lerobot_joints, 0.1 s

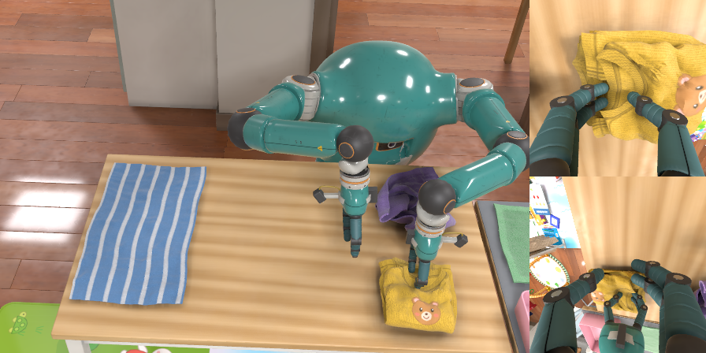R joints 142 61 -70 80 98 -99 -125, 625 -137 928, 23 7 -97, -97 5 -22, 38, tips 0 -28 145, 12 27 147, -12 27 147. L joints 140 36 -80 59 -79 97 47, 633 15 831, 3 1 -100, 99 -12 3, 26, tips 0 22 145, 12 -21 147, -12 -21 147. Torso joints 221. Base. Camera 1569 -350 1993, -73 2 -68, 0 100 2
{"right_j1.pos": 141.6, "right_j2.pos": 60.6, "right_j3.pos": -70.2, "right_j4.pos": 80.2, "right_j5.pos": 98.0, "right_j6.pos": -99.5, "right_j7.pos": -124.8, "right_grip.pos": 30, "right_thumb_x.pos": 0.0, "right_thumb_y.pos": -28.0, "right_thumb_z.pos": 145.3, "right_index_x.pos": 11.5, "right_index_y.pos": 26.7, "right_index_z.pos": 146.8, "right_middle_x.pos": -11.5, "right_middle_y.pos": 26.9, "right_middle_z.pos": 146.8, "left_j1.pos": 140.5, "left_j2.pos": 36.2, "left_j3.pos": -80.4, "left_j4.pos": 58.8, "left_j5.pos": -78.5, "left_j6.pos": 97.4, "left_j7.pos": 46.9, "left_grip.pos": 21, "left_thumb_x.pos": 0.0, "left_thumb_y.pos": 22.2, "left_thumb_z.pos": 145.1, "left_index_x.pos": 11.5, "left_index_y.pos": -21.1, "left_index_z.pos": 147.1, "left_middle_x.pos": -11.5, "left_middle_y.pos": -21.4, "left_middle_z.pos": 147.0, "t1.pos": 220.8, "forward.pos": 0.0, "left.pos": 0.0, "turn_left.pos": 0.0}

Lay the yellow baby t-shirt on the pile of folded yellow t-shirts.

{"right_j1.pos": 141.6, "right_j2.pos": 60.6, "right_j3.pos": -70.2, "right_j4.pos": 80.1, "right_j5.pos": 98.0, "right_j6.pos": -99.5, "right_j7.pos": -124.8, "right_grip.pos": 30, "right_thumb_x.pos": 0.0, "right_thumb_y.pos": -27.8, "right_thumb_z.pos": 145.2, "right_index_x.pos": 11.5, "right_index_y.pos": 27.0, "right_index_z.pos": 146.8, "right_middle_x.pos": -11.5, "right_middle_y.pos": 26.6, "right_middle_z.pos": 146.8, "left_j1.pos": 140.3, "left_j2.pos": 36.2, "left_j3.pos": -80.4, "left_j4.pos": 58.9, "left_j5.pos": -78.6, "left_j6.pos": 97.2, "left_j7.pos": 47.0, "left_grip.pos": 21, "left_thumb_x.pos": 0.0, "left_thumb_y.pos": 22.5, "left_thumb_z.pos": 145.2, "left_index_x.pos": 11.5, "left_index_y.pos": -21.2, "left_index_z.pos": 146.2, "left_middle_x.pos": -11.5, "left_middle_y.pos": -21.3, "left_middle_z.pos": 147.1, "t1.pos": 220.8, "forward.pos": -0.2, "left.pos": 0.0, "turn_left.pos": 0.0}
